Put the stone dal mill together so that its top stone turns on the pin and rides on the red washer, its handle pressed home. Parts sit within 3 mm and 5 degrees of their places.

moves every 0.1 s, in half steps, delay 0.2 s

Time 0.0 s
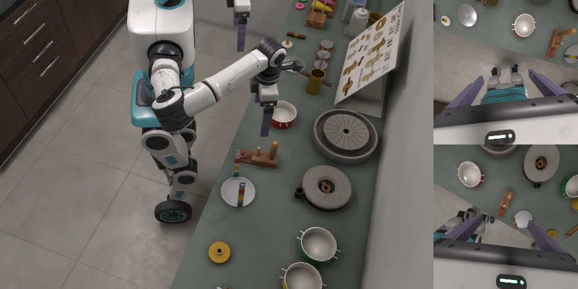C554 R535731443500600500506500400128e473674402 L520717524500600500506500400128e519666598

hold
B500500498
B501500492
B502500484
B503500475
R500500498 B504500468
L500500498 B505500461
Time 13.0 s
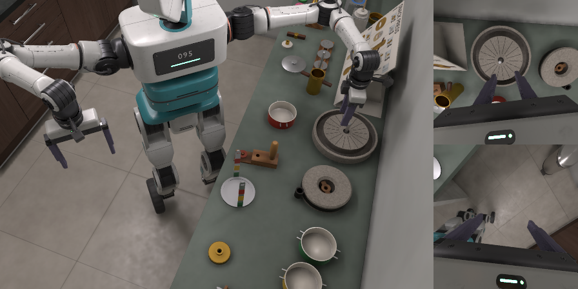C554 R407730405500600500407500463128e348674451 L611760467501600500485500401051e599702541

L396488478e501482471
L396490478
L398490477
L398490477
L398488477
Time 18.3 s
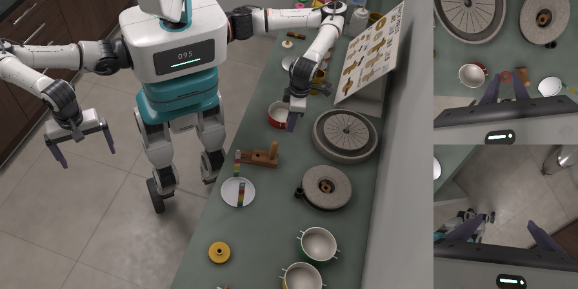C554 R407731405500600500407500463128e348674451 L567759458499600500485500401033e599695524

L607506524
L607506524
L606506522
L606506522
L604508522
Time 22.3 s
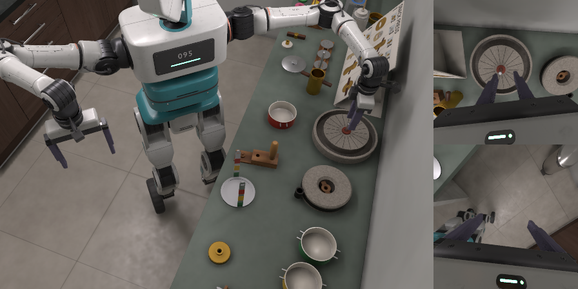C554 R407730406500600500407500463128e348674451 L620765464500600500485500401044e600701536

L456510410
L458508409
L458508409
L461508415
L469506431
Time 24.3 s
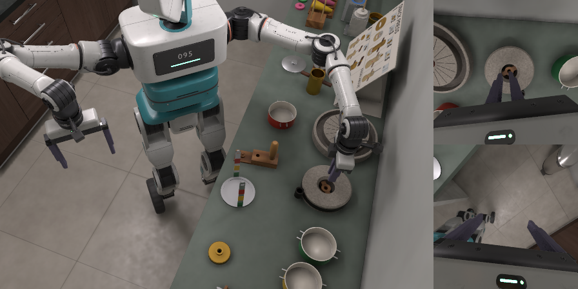C554 R407730405500600500407500463128e348674451 L597774415500600501485501401018e587701488

L499532496
L500532500
L500530500
L500528500
L500526500
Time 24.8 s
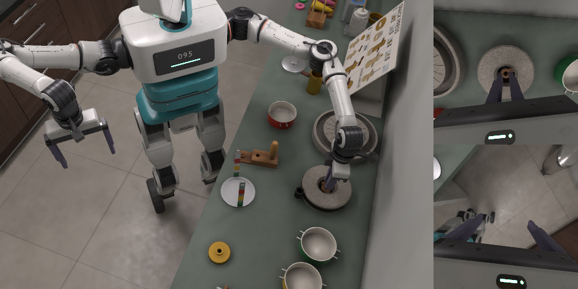C554 R407730405500600500407500463128e348674451 L596783412500600500484501401018e586705486

L502516500
hold
hold
hold
L498502500500500500537
hold
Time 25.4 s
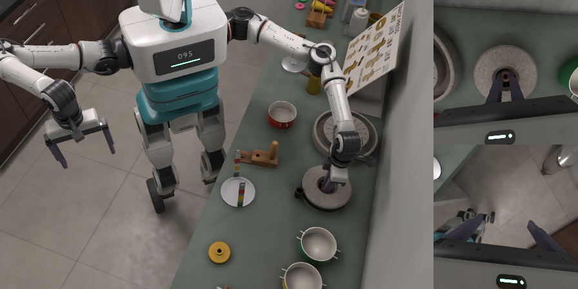C554 R407730405500600500407500463128e348674451 L596788412500600500485500401018e586707485

hold
L500502500
hold
hold
hold
hold
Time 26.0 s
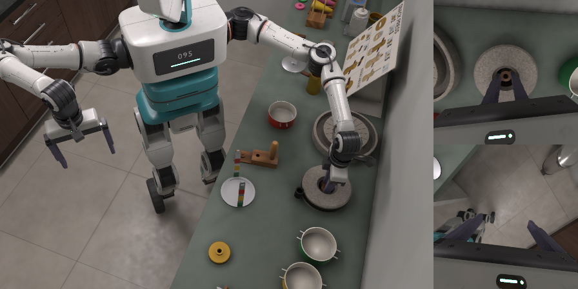C554 R406730405500600500407500463128e348674451 L596788412500600500485500401029e586707485

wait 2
L502486500
L502466500
L500442500
L499414496
L494390493
L498384500e500444508
L507390521
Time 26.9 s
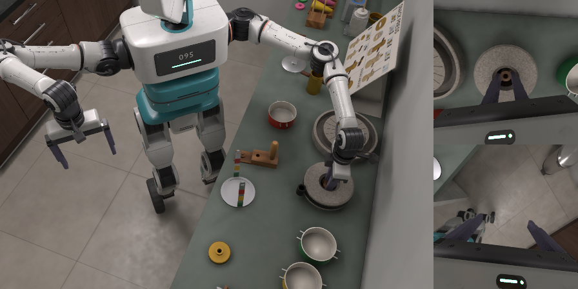C554 R407730405499600500407499463128e349674451 L596782413500600501485501401029e586704486

L519402545
L531428567
L538454579
L540474587
L538480588
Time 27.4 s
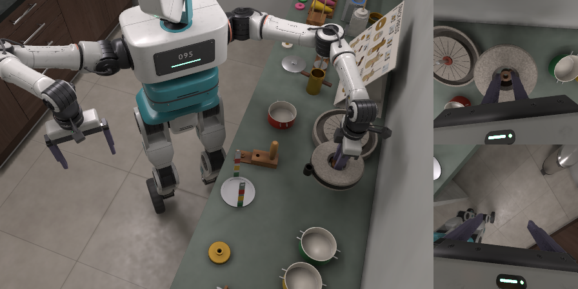C554 R407730405499600500407500463128e348674451 L599761419500600501484501401029e591694496

L538482590
L538480590
L538480588
L537482586
L536484582
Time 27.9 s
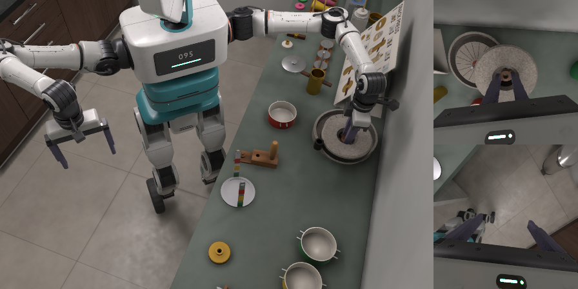C554 R407730405499600500407500463128e348674451 L612760446500600500484500401029e599696520

L532482573
L524482558
L514482540
L504480517
hold
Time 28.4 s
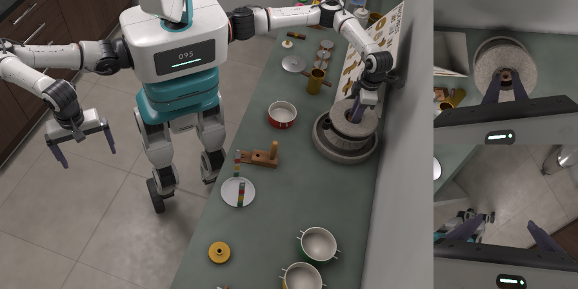C554 R407730405499600500407500463128e348674451 L623760467500600500485500401029e599701538

hold
hold
hold
hold
L494496501
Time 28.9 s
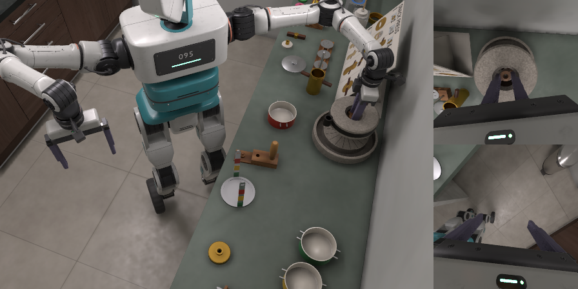C554 R407730405499600500407499463128e348674451 L624760469500600501485501401029e599701540

L494510501
L495512503
L496506501
L496510499
L496518501
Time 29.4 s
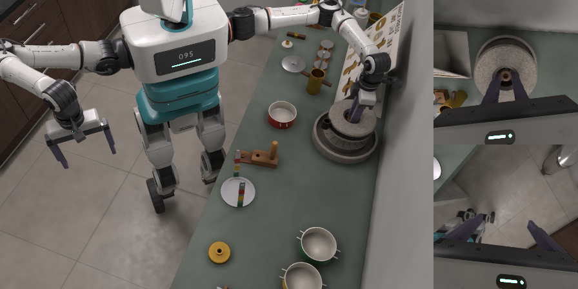C554 R407730405499600500407499463128e348674451 L623766470500600500485500401029e599702541

L498520500
L498516500
L498510500
L498506500
L498502500
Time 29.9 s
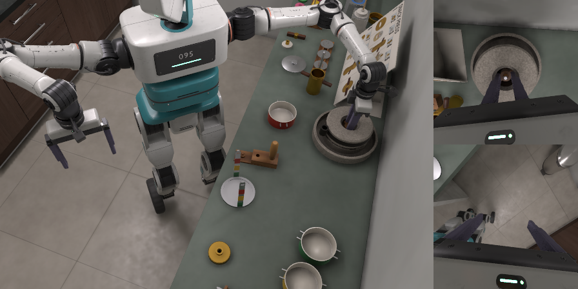C554 R407730405499600500407499463128e348674451 L623774470500600500485500401029e599704541

hold
hold
hold
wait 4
L498502500500500500490
hold
